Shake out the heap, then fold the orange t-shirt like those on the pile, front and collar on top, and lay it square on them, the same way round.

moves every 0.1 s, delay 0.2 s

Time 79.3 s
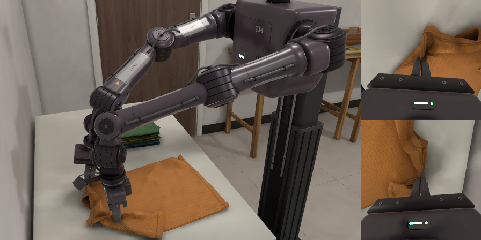C526 R430665467478597490407476472002e488564528 L460666429500600500466500594003e529569442

L505481494500501500500
L503487494499502501500
L503493495499504501500
L503496494499507501500
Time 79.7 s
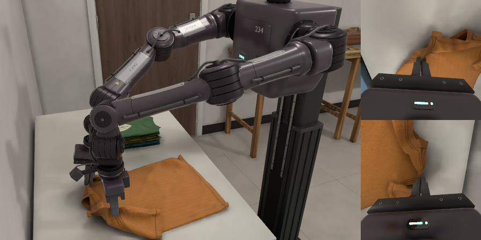C526 R430665467478597490407476472002e488564528 L460658426499600499467500594003e531564435

L502497493499510501500
L502497494499513502500
L502497494499516502500
L503498493499517502500
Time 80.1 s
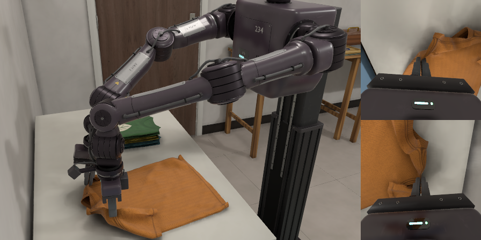C526 R430665467478597490407476472002e488564528 L459657423497600498482501598003e532563432

L502498494499518502500
L502498494498518501500
L501498495498517502500
L502499495498516502500
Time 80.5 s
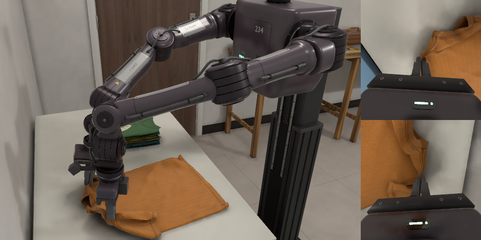C526 R430665467478597490407476472002e488564528 L459656419494600498509503600003e533561428

L502500494498515502500
L501500495498515502500
L501501495498514501500
L501502496497514501500
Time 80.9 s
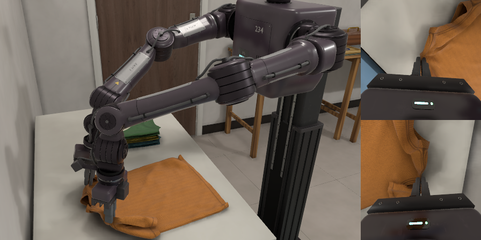C526 R430665467478597490407476472002e488564528 L458657416491599496532506594003e535560425

L501503495497514502500
L502503495497514502500
L502504496497513502500
L501505496497512502500
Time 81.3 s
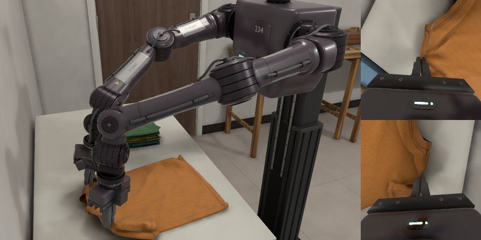C526 R430665467478597490407476472002e488564528 L458658414488599495552511585003e536559423

L501505497497512501500
L501505497497512501500
L501505498497511502500
L502505498497510502500
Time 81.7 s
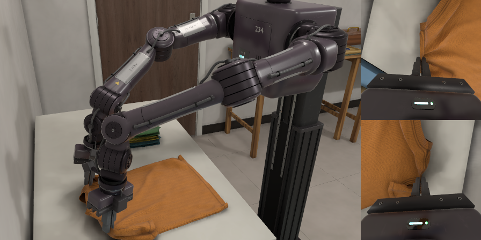C526 R430665467478597490407476472002e488564528 L457661412485599493566515573003e537560422

L502505497498510501500
L501504498498509501500
L501504500498507501500
L502502500498504501500
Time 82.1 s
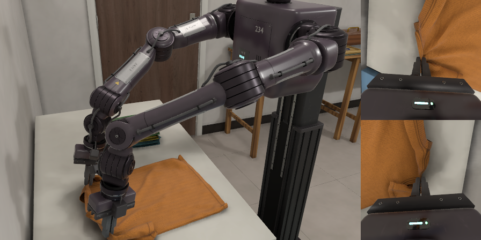C526 R430665467478597490407476472002e488564528 L457664411481598492576519562003e538560420

hold
L501498501500500500500
hold
hold
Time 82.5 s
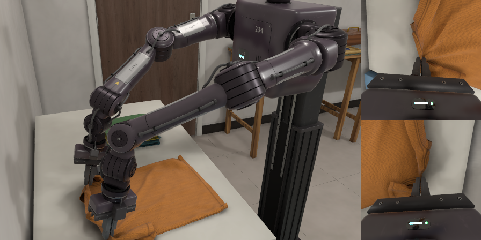C526 R430665467478597490407476472002e488564528 L457664410481598492578521559003e538560420

hold
hold
R502499502500500500511 L502498501500500500511
hold
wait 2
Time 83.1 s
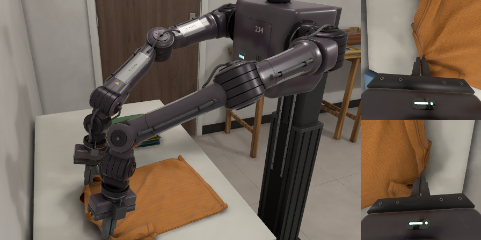C526 R430665467478597490407476472002e488564527 L457664410481598492578520559010e538560420

hold
L502499501
hold
hold
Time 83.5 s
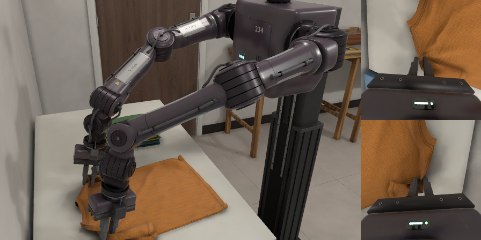C526 R430665467478597490407476472013e488564527 L457664410481598492578520559014e538560420

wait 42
R502498502500500500513 L502499501500500500513
hold
hold
hold
hold
hold
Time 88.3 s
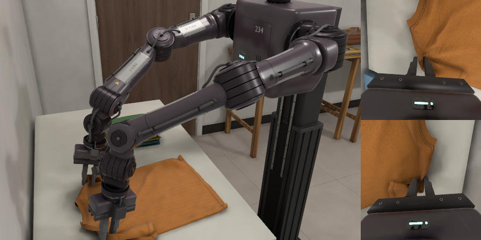C526 R430665467478597490407476472026e488564527 L457664410481598492578520559027e538560420

R502499502500500500514 L501499501500500500514
hold
L502499501
hold
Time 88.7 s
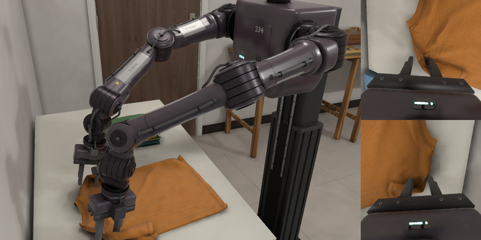C526 R430665466478597490407476472040e488564527 L457665410481598492578520559041e538561420

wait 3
R502489503500500500507 L502489501500500500507
R502479503500500500518 L503479501500500500518
R503472503 L504473502
R506470504500500500526 L505470502500500500521
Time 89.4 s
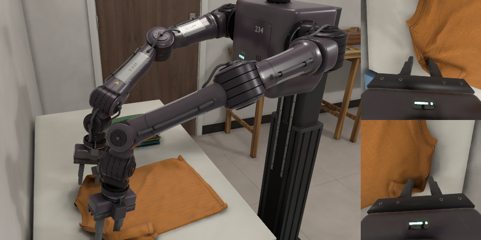C526 R430662467478597490407476472040e486561529 L457661410481598492578520559041e539558418

R507468504 L506468503500501500500
R508467505501499498512 L508467503500501499508e504479495
R511466507502498497500 L512467504500502497500e504478496
R514466509502498496506 L516467504501504495506e504481497
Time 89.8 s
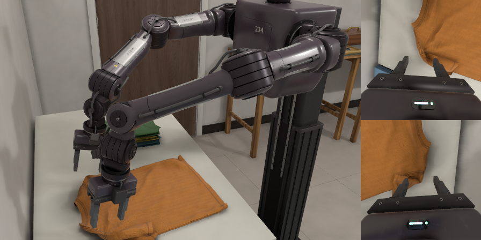C526 R432647468479597490407477471074e483551535 L459647411481598492579520558074e542548414

R517467511503497494500 L519467505502506494500e504481498
R520470513504495492506 L521469506502507493506e505481499
R521471514504495492500 L523471506502507493500
R520473514504495492504 L523474505502507493505
